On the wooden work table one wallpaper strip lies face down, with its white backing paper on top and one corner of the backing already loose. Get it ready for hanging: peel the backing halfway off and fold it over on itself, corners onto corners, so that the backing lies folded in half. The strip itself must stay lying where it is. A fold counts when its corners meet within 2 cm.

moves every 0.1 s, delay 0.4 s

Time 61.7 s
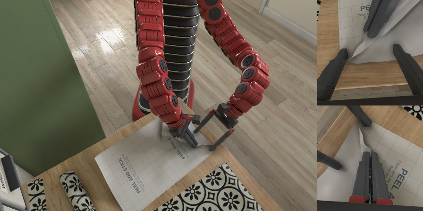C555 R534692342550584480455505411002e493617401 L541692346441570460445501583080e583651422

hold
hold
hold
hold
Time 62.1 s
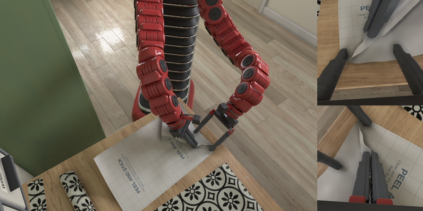C555 R534692342550584480455505411002e493617401 L541692346441570460445501583080e583651422

hold
hold
hold
hold
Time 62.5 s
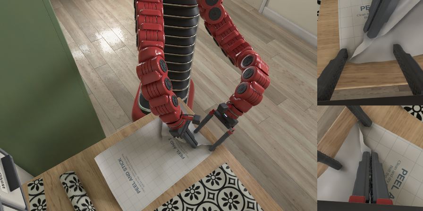C555 R534692342550584480455505411002e493617401 L541692346441570460445501583080e583651422

hold
hold
hold
hold
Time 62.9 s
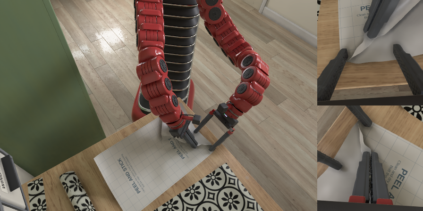C555 R534692342550584480455505411002e493617401 L541692346441570460445501583080e583651422

hold
hold
hold
hold
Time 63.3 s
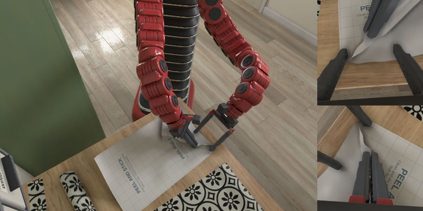C555 R534692342550584480455505411002e493617401 L541692346441570460445501583080e583651422

hold
hold
hold
hold
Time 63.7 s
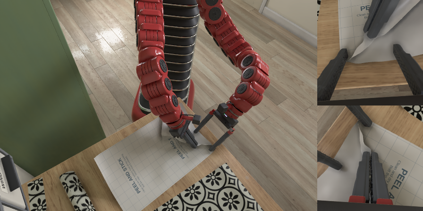C555 R534692342550584480455505411002e493617401 L541692346441570460445501583080e583651422

hold
hold
hold
hold
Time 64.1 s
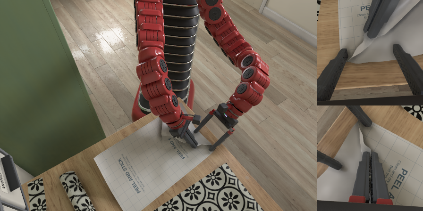C555 R534692342550584480455505411002e493617401 L541692346441570460445501583080e583651422

hold
hold
hold
hold
hold
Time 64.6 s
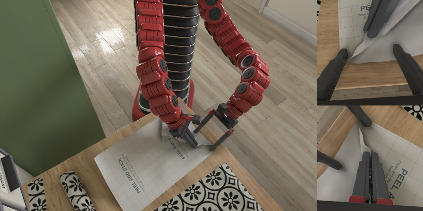C555 R534692342550584480455505411002e493617401 L541692346441570460445501583080e583651422

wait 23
L502504502
L502496503502500498500
L501487505502497499500
R498504499 L498479507501494500500
L491478510499489501500
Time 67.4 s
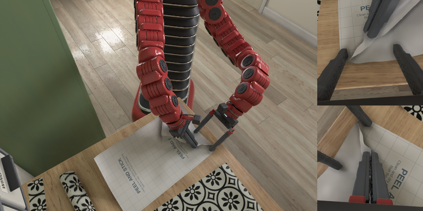C555 R534692342550584480455505411002e493617401 L542692346441570460445501583080e583651422

L485485512498485501500
L485498513498486502500
L489507511499489502500
L494513508499494502500
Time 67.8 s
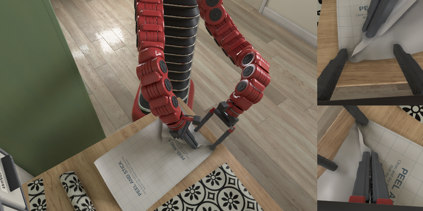C555 R534692341550584480455505411002e493617401 L542688348444572459441500581080e584650425

L498515504
L500514502
L500513502
L500512502
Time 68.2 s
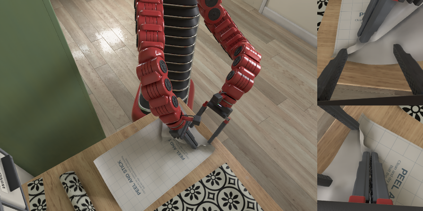C555 R534692341550584480455505411002e493617401 L538688351449570450430501572080e582653433

R498503502 L500510501
R499497501 L500509501
R498489501e502495501
R497483498500503501500
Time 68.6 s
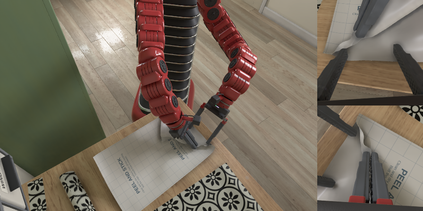C555 R534692341550584480455505411002e493617401 L538692352449569449429500571080e581655435

R497480497500505500500
R497484497500505500500
hold
hold
